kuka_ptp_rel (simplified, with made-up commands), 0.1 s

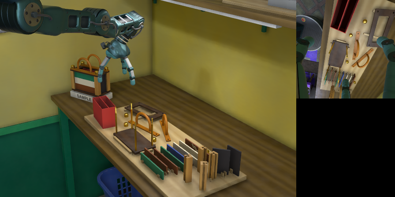R joints -44 70 18 30 -116 50, 438 408 257, 0 0 -100, 100 -1 0, 144, tips 0 -80 153, 69 40 153, -69 40 153. Torso joints 766. Base. Camera 102 -1093 813, 27 88 -39, 95 -30 -1

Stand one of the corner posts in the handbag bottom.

PTP_REL {A1 1.04, A2 -0.76, A3 0.77, A4 0.13, A5 0.67, A6 1.86}
GRIP(124.1)
SET_thumb({thumb_x 0.0, thumb_y 1.7, thumb_z 0.1})
SET_index({index_x -2.3, index_y -1.1, index_z 0.2})
SET_middle({middle_x 2.3, middle_y -1.1, middle_z 0.2})
